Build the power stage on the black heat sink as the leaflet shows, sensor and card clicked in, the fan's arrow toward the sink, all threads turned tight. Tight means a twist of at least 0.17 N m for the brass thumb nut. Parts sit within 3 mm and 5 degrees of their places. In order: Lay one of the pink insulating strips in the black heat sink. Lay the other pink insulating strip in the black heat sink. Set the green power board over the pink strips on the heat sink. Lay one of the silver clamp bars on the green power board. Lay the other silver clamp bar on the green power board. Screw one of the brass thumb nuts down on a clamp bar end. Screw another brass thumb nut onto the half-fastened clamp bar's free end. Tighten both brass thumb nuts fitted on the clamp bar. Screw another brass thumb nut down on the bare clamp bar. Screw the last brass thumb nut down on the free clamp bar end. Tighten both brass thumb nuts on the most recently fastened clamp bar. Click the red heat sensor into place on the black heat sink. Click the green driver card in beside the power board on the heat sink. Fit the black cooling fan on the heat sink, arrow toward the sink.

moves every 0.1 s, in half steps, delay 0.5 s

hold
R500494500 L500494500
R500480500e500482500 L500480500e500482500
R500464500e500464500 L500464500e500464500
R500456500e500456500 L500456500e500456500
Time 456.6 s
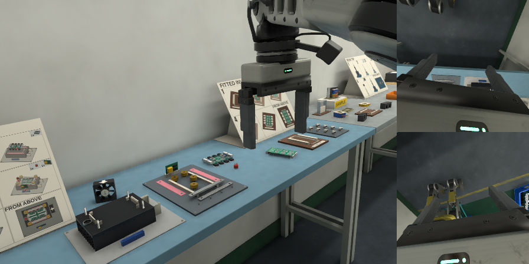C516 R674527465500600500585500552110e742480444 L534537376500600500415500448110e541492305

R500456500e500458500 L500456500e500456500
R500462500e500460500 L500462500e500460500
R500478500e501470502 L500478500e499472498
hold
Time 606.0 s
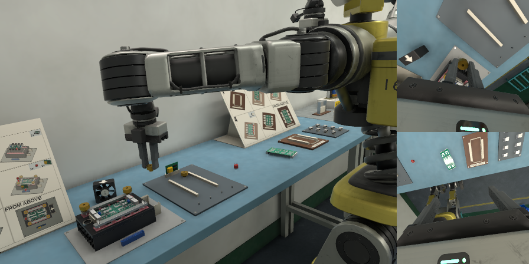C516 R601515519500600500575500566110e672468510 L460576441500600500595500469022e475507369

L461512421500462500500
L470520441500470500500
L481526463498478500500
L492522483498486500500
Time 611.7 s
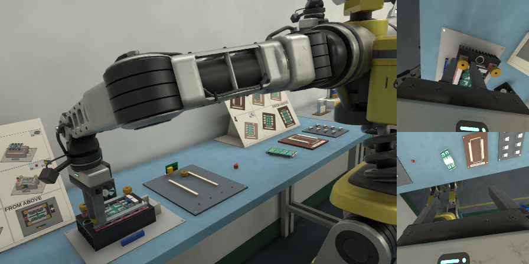C516 R601515519500600500575500566110e672467510 L439585399500600501423500563030e485509348

L501502498500382498500
L500500500500382500500
L500500500500382500500
L500500500500382500500
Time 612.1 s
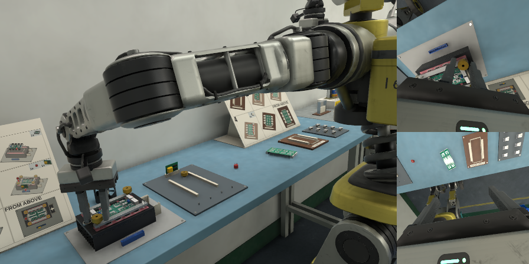C516 R601515519500600500575500566110e672467510 L439585400499600501405499469030e485508348

L500500500500382500500
L500500500500382500500
L500500500500382500500
L500500500500382500500
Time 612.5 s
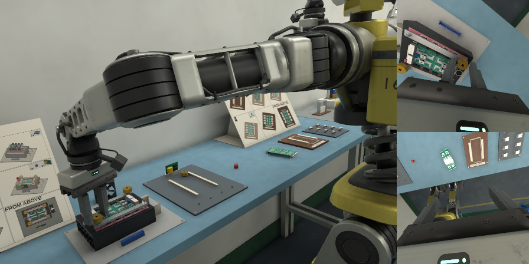C516 R601515519500600500575500566110e672467510 L439585399500600500466500406030e485508348

L500500500500382500500
Re498500500 L500500500500382500500e499494502
L500500500500382500500
L500498502500382502500
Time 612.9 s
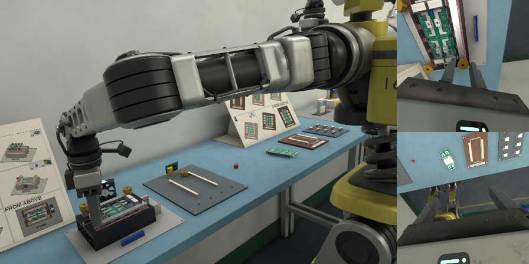C516 R601515519500600500575500566110e672467510 L439585399500600500542500409030e485509348

L502502500500390500500
L500500500500432500500
L500500500500476500500
L500500500
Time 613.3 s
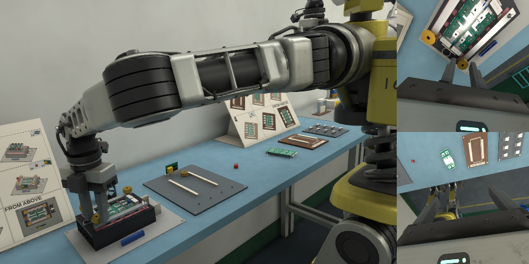C516 R601515519500600500575500566110e672467510 L439585400500600500599500488030e484508348

hold
L500500500500510500480
L500500500500550500500
L500500500500594500500
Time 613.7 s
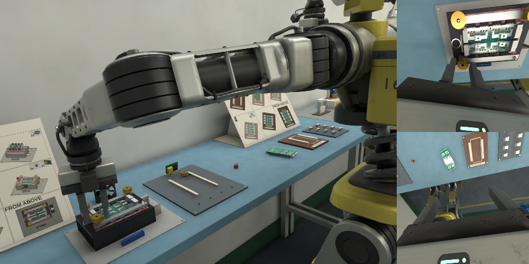C516 R601515519500600500575500566110e672467510 L439585399500600500592500540030e484508348

L500500500500614500500
L500500500500618500500
L500500500500618500500
L500500500500618500500
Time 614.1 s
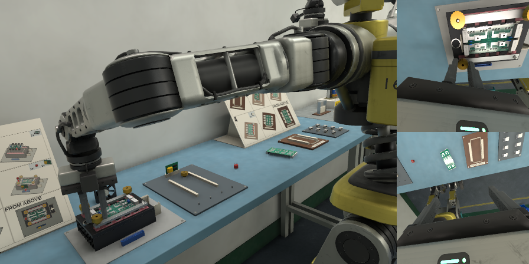C516 R601515519500600500575500566110e672467510 L439585399500600500597500524023e484508348

L500500500500618500500
L500500500500618500500
L500500500500618500500
Re498500500 L500500500500618500500e499494502
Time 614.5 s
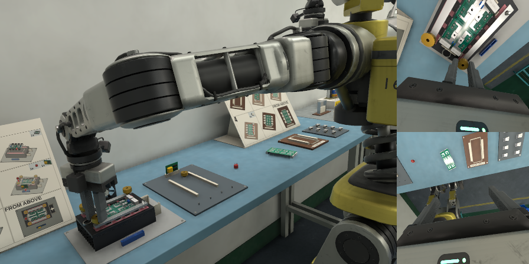C516 R601515519500600500575500566110e672467510 L439585399500600500581500441022e485509348

L500500500500618500500
L500500500500618500500
L500500500500618500500
L500500500500618500500
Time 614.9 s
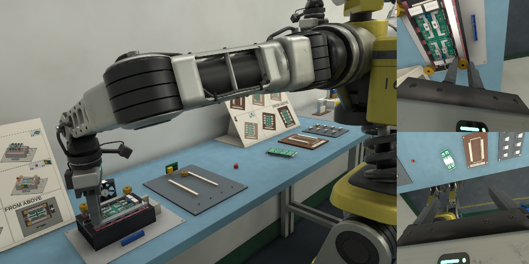C516 R601515519500600500575500566110e672467510 L439585399500600500504500400022e485509348

L500500500500618500500
L500500500500618500500
L500500500500618500500
L500500500500618500500
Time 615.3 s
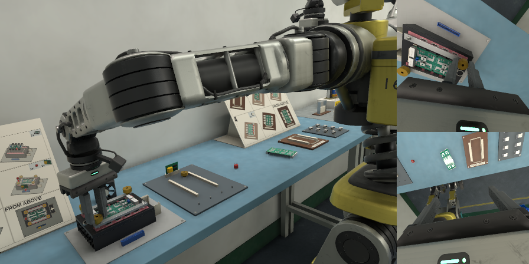C516 R601515519500600500575500566110e672467510 L439585399500600500424500435022e485508348

L500500500500618500500
L500500500500620500500
L500500500500620500500
L500500500500618500500
